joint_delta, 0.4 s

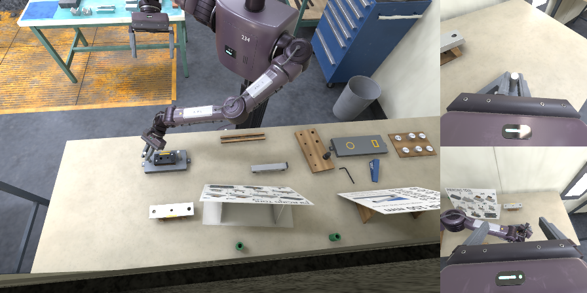R joints 130 66 -79 126 -71 19 -59, 451 -128 1414, 57 49 -65, 69 -72 6, 110. L joints 64 -11 -98 47 -25 -54 -60, 653 -129 947, 78 2 -63, 2 -100 0, 16. Torso joints 861. Base. Camera 792 434 1922, -37 -29 -88, -64 77 2

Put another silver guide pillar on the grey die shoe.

L493490488477515512496485 B500500500
